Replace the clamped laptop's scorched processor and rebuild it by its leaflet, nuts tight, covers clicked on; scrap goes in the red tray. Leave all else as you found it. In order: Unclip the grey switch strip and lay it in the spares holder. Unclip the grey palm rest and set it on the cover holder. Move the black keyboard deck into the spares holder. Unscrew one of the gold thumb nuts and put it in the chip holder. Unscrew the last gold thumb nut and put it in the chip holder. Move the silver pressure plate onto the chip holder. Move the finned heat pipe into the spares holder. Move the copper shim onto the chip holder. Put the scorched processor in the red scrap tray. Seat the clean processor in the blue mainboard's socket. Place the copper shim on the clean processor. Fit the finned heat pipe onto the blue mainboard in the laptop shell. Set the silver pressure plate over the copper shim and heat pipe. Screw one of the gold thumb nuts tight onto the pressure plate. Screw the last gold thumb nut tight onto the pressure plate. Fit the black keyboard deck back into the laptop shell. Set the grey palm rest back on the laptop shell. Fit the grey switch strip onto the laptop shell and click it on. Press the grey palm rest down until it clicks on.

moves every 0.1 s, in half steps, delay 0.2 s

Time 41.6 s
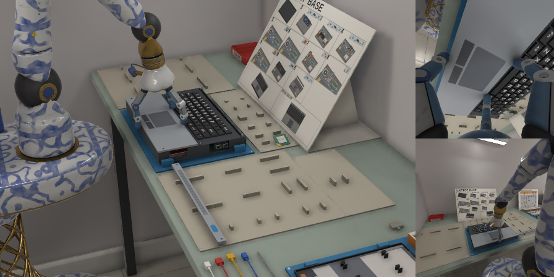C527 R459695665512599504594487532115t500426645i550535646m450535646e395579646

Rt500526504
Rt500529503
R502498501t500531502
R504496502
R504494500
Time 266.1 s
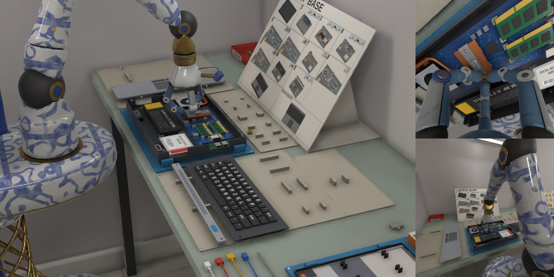C527 R474700677500600500440500420014t500485632i512507632m487508633e413586667

R500500500500384500500
R500498500499384502500
R500498500501384503500e504498491
R500500500502384501500
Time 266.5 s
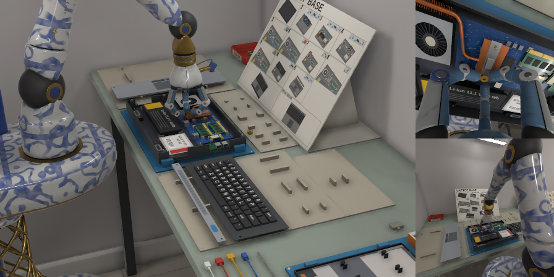C527 R474700677500600500521500402019t500483632i515509632m485509633e414585663

R498500504502384501500
R498500504502386501500i504494500
R499500506502384501500i507491501
R496498509500382500500i510489501
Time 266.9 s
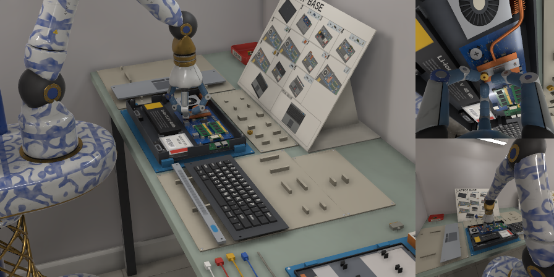C527 R474700676500600500582500443020t500483632i511515632m484509633e415585660

R496498507500384500500i510491501
R500500500499384502500i502500500
R501500498499384502500i499502500
R500500500502386501500
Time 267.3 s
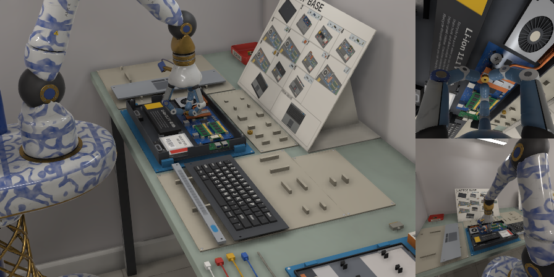C527 R474700677500600500593500536020t500483632i517506632m484509633e416585657

R500500500502386501500
R499500502502384501500i499501500
R498500504500384500500m502503500
R498500504500384500500m504508500
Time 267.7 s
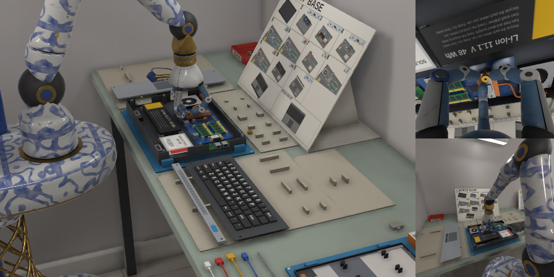C527 R474700676500600500533500594020t500483632i516508632m482505633e418585654

R498498508502384501500m505512500
R497498510502382501500m506516501
R498498504501382498500m502508501e501500494
R499500497501384498500m499500500
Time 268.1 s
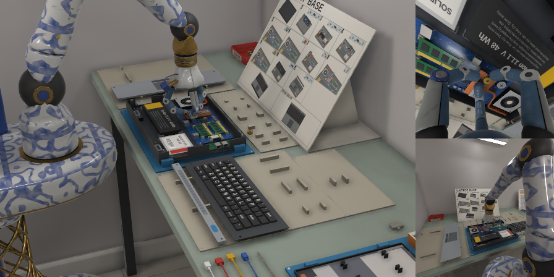C527 R474700676500600500450500587019t500483632i516509632m484504632e419585651

R498500499500386500500m498497500
R500500500500392500500
R500500500502432501500
hold
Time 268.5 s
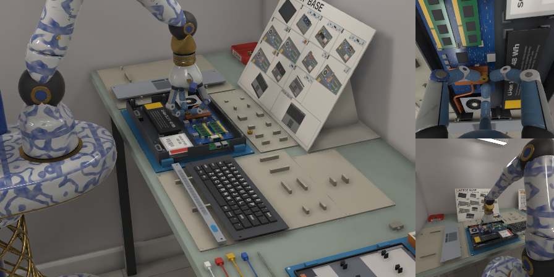C527 R474700677500600500402500518020t500483632i516509632m485510632e420585649

R500498500500496500500
hold
R500500500t500502500i498499500m502499500
R500502500500502500500t500504500i496497500m504498500
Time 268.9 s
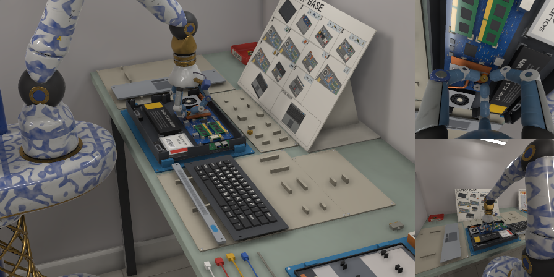C527 R474700677500600500401500487020t500483632i516509632m484509632e421585647

R500504500t500504500
R500502500500504500500t500504500i496497500m504498500
R500500500500510500500t500499500i496498500m504498500
R498500499500524500500i499500500m504498500
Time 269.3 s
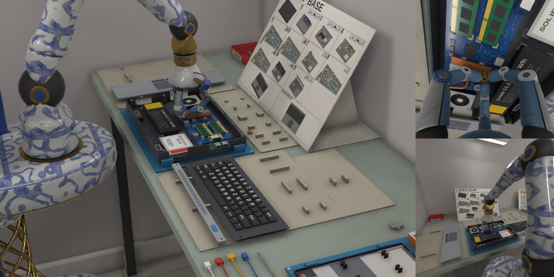C527 R474700677500600500401500488013t500486632i513507632m487507632e421585647

R498502499500542500500t500501499i497499498m502499498
R500502500500574500500t500504498i495498496m503498497
R501502498500600500500
R500500500498612499500t500503499i496498498m503497498
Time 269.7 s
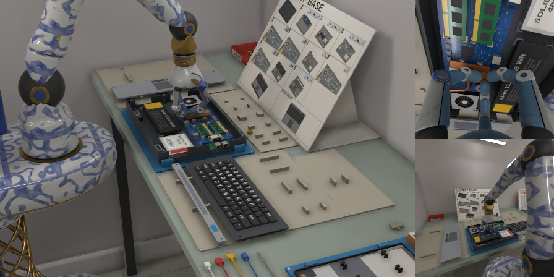C527 R474700677500600500400500506010t500485632i511506633m490506633e420585648

R500500500497614501500
R500502500499614502500
R501502498500614500500i497498498m504496497
R501502498500614500500
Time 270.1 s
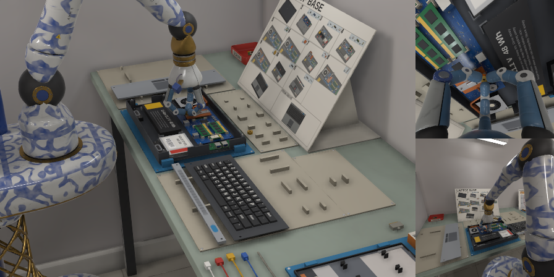C527 R474700677500600500434500575010t500487632i510506632m489507632e419585651

R501502498500614500500
R501502498497614501500
R501502498497614501500
R499502497500614500500
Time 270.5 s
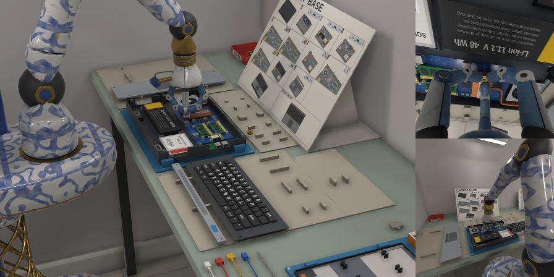C527 R474700677500600500513500599010t500487632i511506632m489507632e418585654

R499502497500614500500
R499502497500614500500
R499502497498614499500
R499502497498616499500
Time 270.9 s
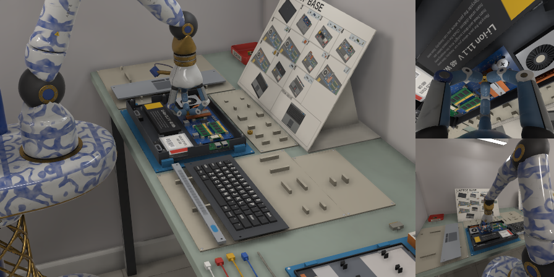C527 R474700677500600500583500555010t500487632i511506632m490507632e417585657

R498502499500616500500
R498502499500614500500
R498502499498614499500m502495497
R498502499498614499500
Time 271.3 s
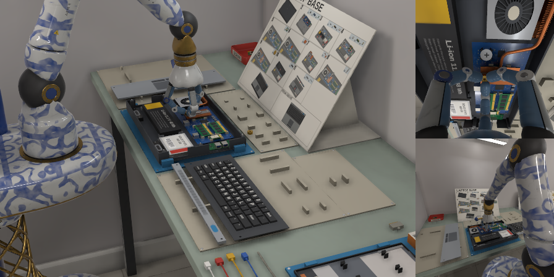C527 R474700677500600500596500473010t500487632i511506632m490507632e416585660

R498502499500614500500
R500502500499614497500
R500502500499614497500
R500502500498614499500i495500498
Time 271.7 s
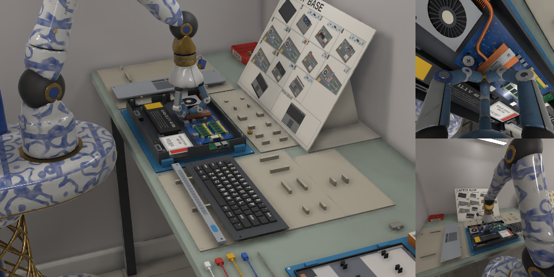C527 R474700677500600500543500410010t500487632i512505632m490507632e415585663

R500502500500614500500
R500502500499614497500
R500504500498606499500
R500504500500568500500t500503498i493500497m504495497
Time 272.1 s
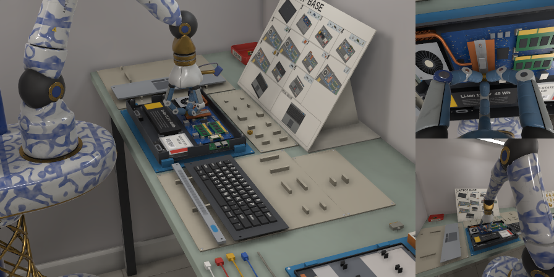C527 R474700677500600500460500408010t500487632i512505632m489506631e413586667

hold
R500504500500504500500
Rt500505498i493500497m505493496
Rt500505497i492500496m505492495
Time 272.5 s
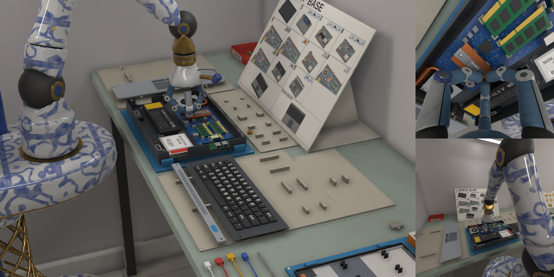C527 R474700677500600500420500440010t500487632i511504632m489507632e412587670

Rt500504498i494499497m505494496
R500502500t500501499i498500499m502498499
R500500500500496500500t500499500i501500500m499500500
R500500500500482500500t500498500i501501500m499501500
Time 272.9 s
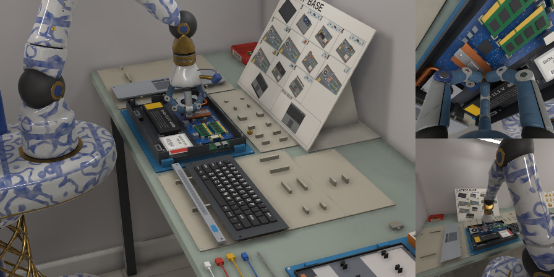C527 R474700677500600500420500440010t500487632i511505632m489507632e412587670

R500500500500464500500t500497500i502501500m498501500
R500500500499430502500t500497500i503502500m497502500
R500500500499398502500i503502500
R500500500502384501500i503502501m498501501
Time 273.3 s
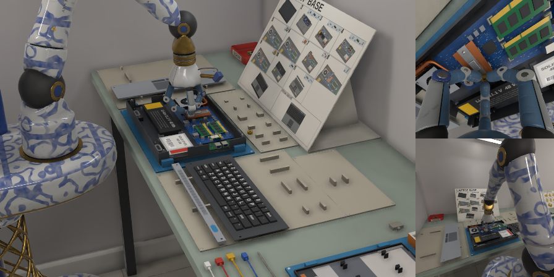C527 R474700677500600500433500425013t500484632i512505632m488508632e412586669

R500498500502382501500t500499501i502502501
R500498500502382501500i501502501m499500501
R500500500499382502500
R500500500499380502500m499500500
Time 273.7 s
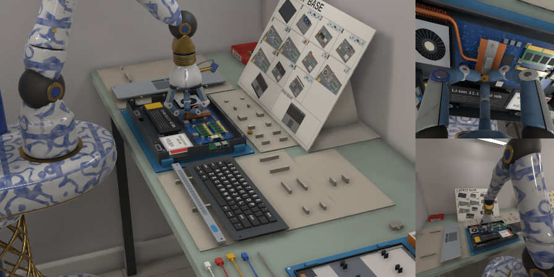C527 R474700677500600500513500401018t500483632i515508632m486509632e414585664

R500500500502390501500
R500500500502432501500
R500500500500474500500
hold
